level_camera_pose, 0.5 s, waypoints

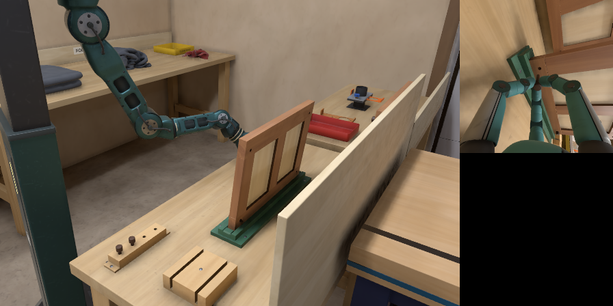R 171 585 1182, 76 29 -58, -26 -68 -68, 9, tips 0 -11 151, 12 7 151, -11 6 152. Base. Camera 1422, 1 43 90, 100 -3 0
R543646546576529442474432432009t500500500i500500500m500500500 B500500500

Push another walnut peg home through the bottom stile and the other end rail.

R546648543575529441473432432027t500524484i465482471m536484469 B499500500
